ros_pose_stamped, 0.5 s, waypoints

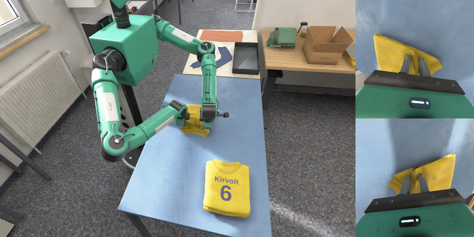R 414 -121 38, -2 42 -91, -15 90 42, 22. L 550 -100 39, -12 40 -91, 15 -90 -41, 24. Base. Camera 756 -856 910, -32 61 -72, 92 39 -8
right_pose: {position: {x: 0.4142, y: -0.1208, z: 0.0381}, orientation: {x: -0.076, y: 0.974, z: 0.215, w: 0.007}}
right_gripper: {position: 0.0221}
left_pose: {position: {x: 0.5501, y: -0.0997, z: 0.0392}, orientation: {x: -0.973, y: -0.086, z: 0.044, w: 0.208}}
left_gripper: {position: 0.0237}
base: {forward: 0.0000, left: 0.0000, turn_left: 0.000}

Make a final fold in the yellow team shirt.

right_pose: {position: {x: 0.4258, y: -0.1914, z: 0.0361}, orientation: {x: -0.085, y: 0.994, z: 0.059, w: 0.018}}
right_gripper: {position: 0.0242}
left_pose: {position: {x: 0.5617, y: -0.1694, z: 0.0369}, orientation: {x: -0.995, y: -0.084, z: 0.031, w: 0.053}}
left_gripper: {position: 0.0244}
base: {forward: -0.0001, left: 0.0000, turn_left: 0.000}
